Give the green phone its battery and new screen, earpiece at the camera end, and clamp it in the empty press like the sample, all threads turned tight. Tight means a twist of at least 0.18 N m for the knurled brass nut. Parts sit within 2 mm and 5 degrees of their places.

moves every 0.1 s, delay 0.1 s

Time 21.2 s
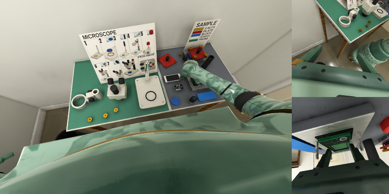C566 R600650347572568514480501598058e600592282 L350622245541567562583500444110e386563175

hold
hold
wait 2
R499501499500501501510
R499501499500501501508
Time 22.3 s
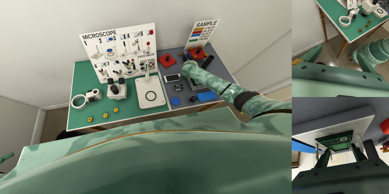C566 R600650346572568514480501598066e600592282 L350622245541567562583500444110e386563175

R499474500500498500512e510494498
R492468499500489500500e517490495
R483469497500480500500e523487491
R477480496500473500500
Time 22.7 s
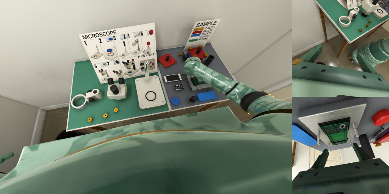C566 R597640346569569522469501595078e604590281 L350622245541567562583500444110e386563175

R473493496500469501500
R472499495500468501500
R470500495500467501500
R469500494499467500500
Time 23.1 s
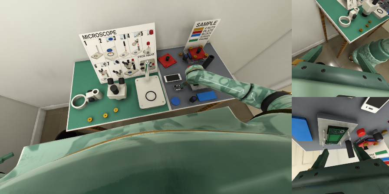C566 R586636344552570550430500572078e614582278 L350622245541567562583500444110e386563175

R469500494499467500500
R469501493499467501500
R468503492499466501500
R468506491499467500500
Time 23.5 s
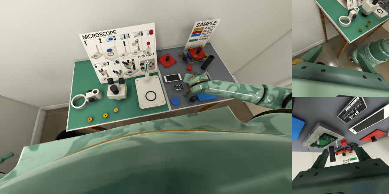C566 R571637340518571568403501524078e622572275 L350622245541567562583500444110e386563175

R468508491500467500500
R472509492500470501500
R477510492499474501500
R485513495499484500500
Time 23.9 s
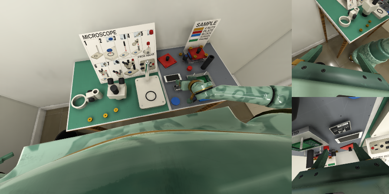C566 R559641336487572568402500481078e625568275 L350622245541567562583500444110e386563175

R492514497500492500500
R497509499
hold
hold
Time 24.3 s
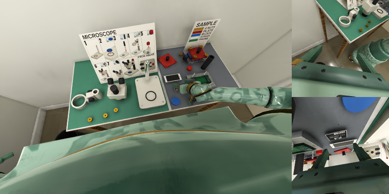C566 R557645336482572567403500474078e624569275 L350622245541567562583500444110e386563175

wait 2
R501510499
R502520499500501500500
R502520499
R501515499
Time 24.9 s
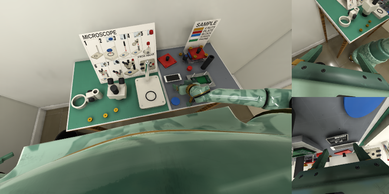C566 R557649336482572567403500475078e623572275 L350622245541567562583500444110e386563175

R501508499
R500503500
hold
hold
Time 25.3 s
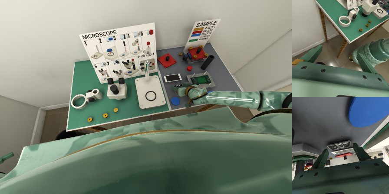C566 R557653335483572567403500475078e622574274 L350622245541567562583500444110e386563175

R500499500500500500479
hold
hold
hold
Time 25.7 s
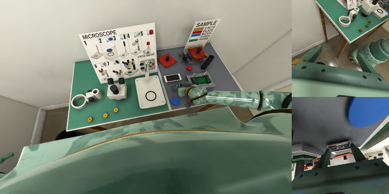C566 R557653336483572567403500475063e622574274 L350622245541567562583500444110e386563175

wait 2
R502487500
R507473501
R520465506
R534465511500501500500
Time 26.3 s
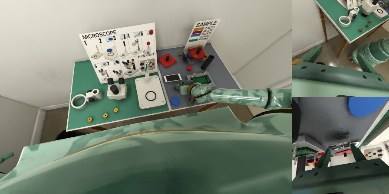C566 R559646336483572567403500475063e624570274 L350622245541567562583500444110e386563175

R546474515500502500500
R554485518500502500500
R557494519500502500500
R555500518500502500500
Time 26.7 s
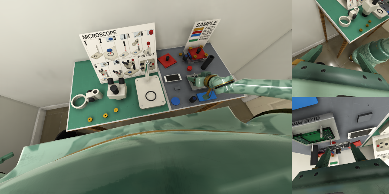C566 R580636343484572568403500478063e632553271 L350622245541567562583500444110e386563175

R546512514
R533522509500501499500
R518523505
R505518501500501500500
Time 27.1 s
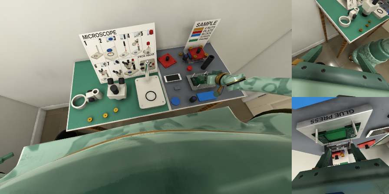C566 R598642348486572568402500479063e633550270 L350622245541567562583500444110e386563175

R500510500
hold
hold
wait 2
R500504499
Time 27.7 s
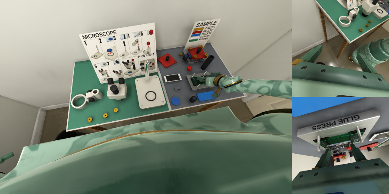C566 R598646349486572568402500480063e632554270 L350622245541567562583500444110e386563175

R500508498499500500500
R500507498
R500504500
hold
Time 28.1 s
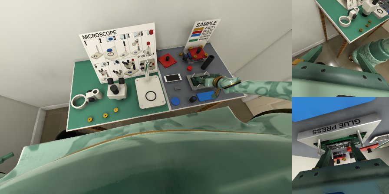C566 R598649348486573567402500480063e632555270 L350622245541567562583500444110e386563175

hold
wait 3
R500500500500500500510
R500500500500500500508
hold
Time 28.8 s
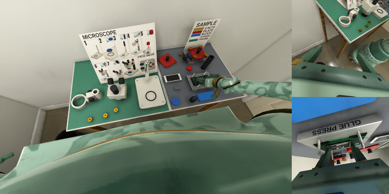C566 R598649348486572567402500480071e632556270 L350622245541567562583500444110e386563175

hold
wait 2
R501497498
R501495497500500501460
R500496499500500500460
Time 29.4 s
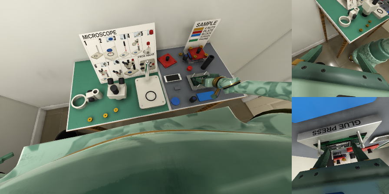C566 R598649348486573567402500480071e632555270 L350622245541567562583500444110e386563175

R500498500500500500460
R500499500500500500484
hold
hold
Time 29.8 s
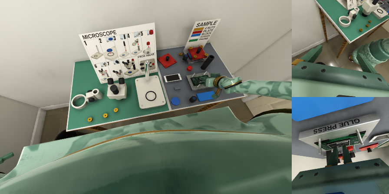C566 R598647348486573567402500480014e632554270 L350622245541567562583500444110e386563175

R500500500
R500502500
R500503500
R500503500
R500503500
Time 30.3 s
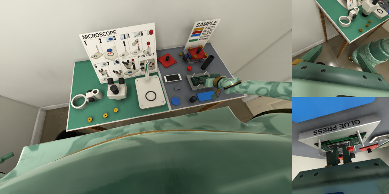C566 R598648348486572567402500480014e632555270 L350622245541567562583500444110e386563175

R500504499
R500506499
R500507499
R500506499
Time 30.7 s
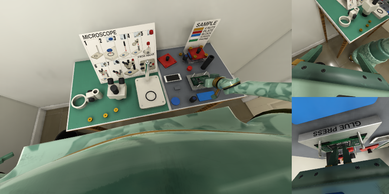C566 R598649348486572568402500480014e632556270 L350622245541567562583500444110e386563175

R500508499
R500509499
hold
hold
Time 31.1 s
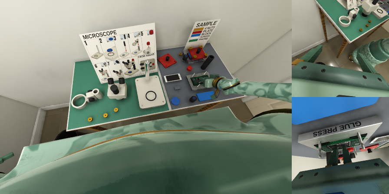C566 R599649348486571569402500480014e632556271 L350622245541567562583500444110e386563176

hold
R499498499498499500500
R495486500499496501540
R484476504502487501540
R471475505505477502538
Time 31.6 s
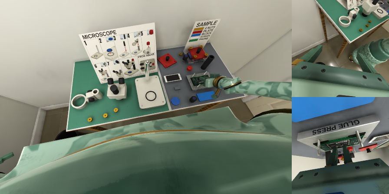C566 R597647348484572568403500478032e632554270 L350622245541567562583500444110e386562175

R464482506506472503500
R464491505505470503500
R464496504505470504500
R464498503504470504500
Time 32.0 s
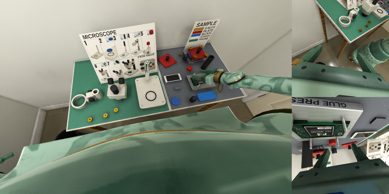C566 R583639350456566561418499442070e632554270 L350622245541567562583500444110e386563175

R463501503502469503500
R463502503501468501500
R465504501499469499500
R466505500498470496500
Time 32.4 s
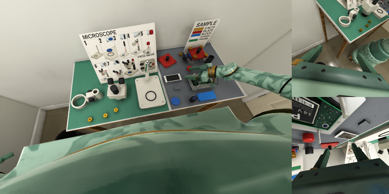C566 R567639352430561536454499411070e626565276 L350622245541567562583500444110e386563175

R466506501498470495500
R469506501499471495500
R473507500499474495500
R478508500500479495500
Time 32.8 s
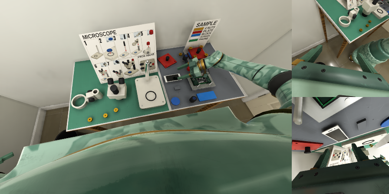C566 R552642352425566498502499400070e610571295 L350622245541567562583500444110e386562175

R486510500500486497500
R494511500500494499500
R498508499500498500500
R500503499
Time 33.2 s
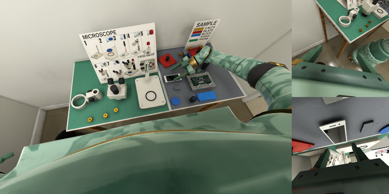C566 R547646352429569485519499402070e602573300 L350622245541567562583500444110e386562175

hold
hold
hold
R502507500
R503514500501500499500
